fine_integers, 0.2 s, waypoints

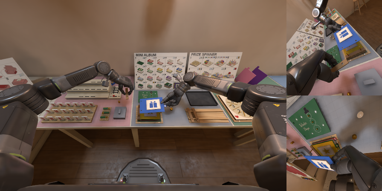R 453 -120 119, -51 86 -8, -1 -9 -100, 0, tips 15 41 125, 23 53 126, 7 53 125, -10 43 56, -22 41 51. L 524 110 134, 0 0 -100, -18 98 0, 14, tips 15 -32 124, 24 -60 125, 6 -61 126, -10 -42 57, -22 -41 52. Base. Head 0 47. Camera 86 0 605, 66 0 -75, 0 -100 0
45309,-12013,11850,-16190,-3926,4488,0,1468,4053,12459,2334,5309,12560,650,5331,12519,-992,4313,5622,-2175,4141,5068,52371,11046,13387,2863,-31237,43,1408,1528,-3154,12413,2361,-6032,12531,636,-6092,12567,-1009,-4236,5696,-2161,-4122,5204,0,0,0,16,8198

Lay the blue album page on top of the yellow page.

45187,-10681,9863,-16206,-3910,4462,0,1593,5567,11920,2166,4531,12206,541,4662,12132,-1008,4296,5601,-2125,4099,5152,54541,11072,11880,682,-31425,47,0,1613,-3749,12271,2284,-5721,12429,633,-5851,12458,-983,-4218,5735,-2092,-4108,5229,-3,14,-1,11,8194
